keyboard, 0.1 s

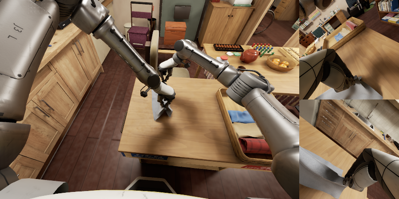R 94 531 599, 0 100 0, -100 0 6, 0, tips 17 41 135, 18 55 135, 7 48 68, -11 46 60. L 83 530 391, 0 100 0, -100 0 6, 0, tips 17 -41 134, 19 -54 135, 7 -48 68, -11 -47 61. Base. Camera 638, 0 78 63, 100 0 0

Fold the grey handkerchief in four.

R> a5 r8 s1 L> a6 r8 s1
